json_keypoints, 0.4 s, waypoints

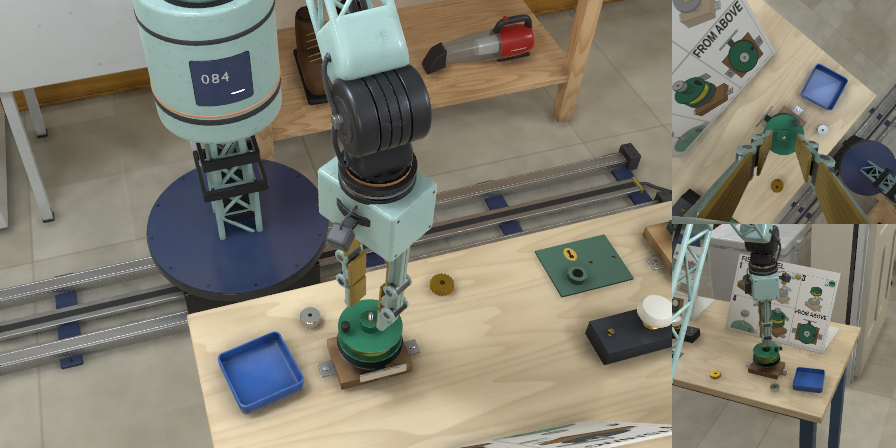R 880 84 147, 0 0 -100, -86 -51 1, 46. Camera 1510 -137 1052, -64 18 -75, 28 96 -1
{"arm": {"points": [879.9, 84.7, 266.7, 907.8, 100.9, 146.5, 851.2, 67.4, 146.9]}}

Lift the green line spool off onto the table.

{"arm": {"points": [880.0, 83.9, 235.7, 908.3, 100.4, 115.6, 851.6, 66.9, 115.7]}}
